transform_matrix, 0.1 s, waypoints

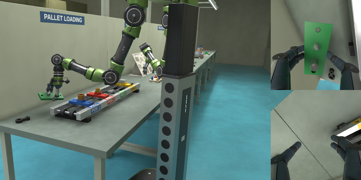R 401 -434 168, 0 -1 -100, 21 98 0, 80, tips 0 -49 145, 12 48 147, -12 48 147. L 525 498 109, 49 7 -87, -86 22 -46, 52, tips 0 34 145, 12 -35 146, -12 -35 147. Base. Camera -764 1326 525, 58 -78 -24, -80 -61 3
right matrix: -0.978 0.209 0.002 0.401 0.209 0.978 -0.005 -0.434 -0.003 -0.005 -1.000 0.168; gripper: 0.080; thumb: 0.000 -0.049 0.145; index: 0.012 0.048 0.147; middle: -0.012 0.048 0.147
left matrix: -0.155 -0.860 0.486 0.525 -0.974 0.216 0.071 0.498 -0.166 -0.462 -0.871 0.109; gripper: 0.052; thumb: 0.000 0.034 0.145; index: 0.012 -0.035 0.146; middle: -0.012 -0.035 0.147
base: 0.000 0.000 0.000

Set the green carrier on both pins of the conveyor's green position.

right matrix: -0.978 0.207 0.000 0.401 0.207 0.978 0.003 -0.434 0.000 0.003 -1.000 0.168; thumb: 0.000 -0.050 0.145
left matrix: 0.432 -0.721 0.541 0.573 -0.901 -0.376 0.217 0.353 0.047 -0.582 -0.812 0.096; gripper: 0.038; thumb: 0.000 0.017 0.141; index: 0.012 -0.020 0.143; middle: -0.012 -0.022 0.144
base: 0.000 0.001 0.001
